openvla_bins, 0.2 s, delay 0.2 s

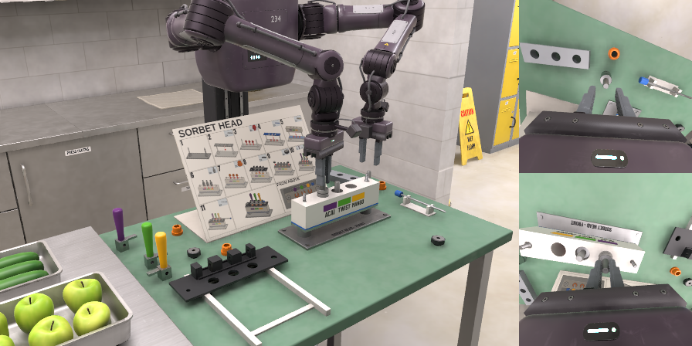R 160 16 1244, 2 93 36, -64 29 -71, 13. L 329 -41 1474, 2 93 36, 76 22 -61, 36. Base. Camera 604, -2 -93 -36

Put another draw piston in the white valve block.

128 135 131 128 128 128 0 128 128 128 128 128 128 83 128 128 128
